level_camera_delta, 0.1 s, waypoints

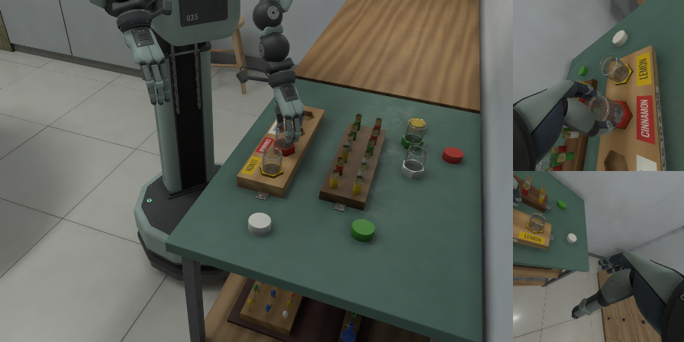R -192 436 838, 0 100 0, 48 0 -88, 81, tips 13 -10 103, 18 89 104, 3 90 105, -11 90 102. L 86 592 913, 4 100 2, -40 -1 92, 36, tips 12 -13 105, 20 -63 106, 5 -61 105, -9 -36 47. Base. Camera 667, 2 61 79, 100 -3 0

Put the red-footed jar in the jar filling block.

R500499501500500500500 L501511501500500500485t502476495i499511498m500510497r500500500 B500500500
